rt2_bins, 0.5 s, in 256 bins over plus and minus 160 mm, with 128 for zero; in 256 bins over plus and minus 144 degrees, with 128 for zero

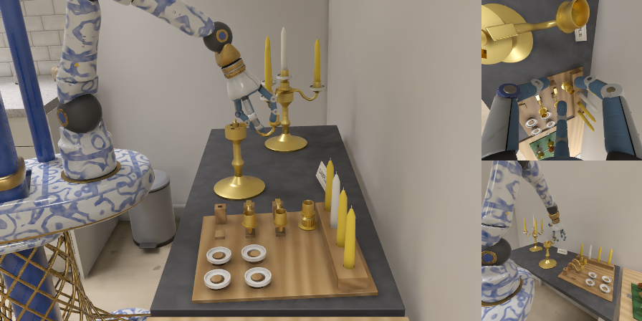R 509 -153 236, 36 -18 -91, 47 -81 35, 46, tips 0 -31 147, 27 15 147, -26 16 146. Base. Camera 74 -1270 653, 29 87 -40, 94 -34 -6

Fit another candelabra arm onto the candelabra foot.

0 90 75 88 140 127 103 173 128 128 128 128 128 128 128 128 128 128 128 128
